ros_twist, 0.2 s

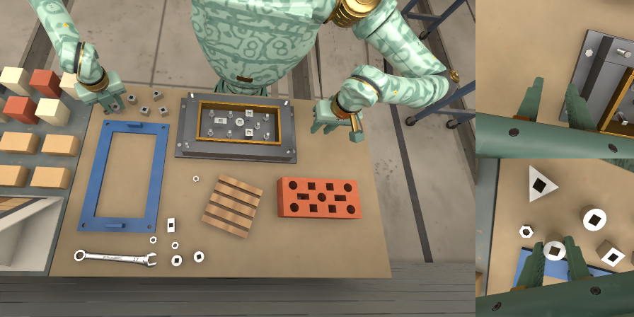R 370 -398 39, 0 0 -100, -62 79 0, 27. L 357 241 109, 1 0 -100, 12 -99 0, 31. Base. Camera 697 -24 691, -33 5 -94, -15 98 10

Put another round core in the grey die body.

right_twist: {linear: {x: 0.009, y: 0.074, z: 0.179}, angular: {x: 0.00, y: 0.00, z: 0.00}}
right_gripper: {position: 0.019}
left_twist: {linear: {x: 0.000, y: 0.000, z: 0.000}, angular: {x: 0.00, y: 0.00, z: 0.00}}
left_gripper: {position: 0.031}
cmd_vel: {linear: {x: 0.000, y: 0.000}, angular: {z: 0.00}}
